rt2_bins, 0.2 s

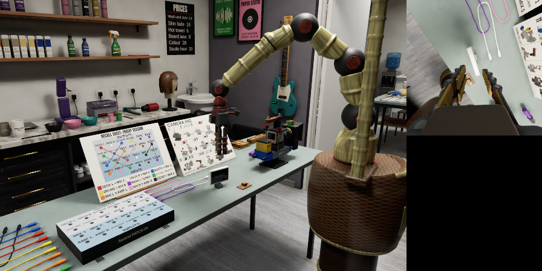R 543 275 195, 0 -1 -100, 85 -53 1, 42. Base. Camera -240 1340 629, 61 -74 -27, -77 -64 -1

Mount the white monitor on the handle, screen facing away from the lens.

0 128 133 106 128 128 158 174 128 128 128
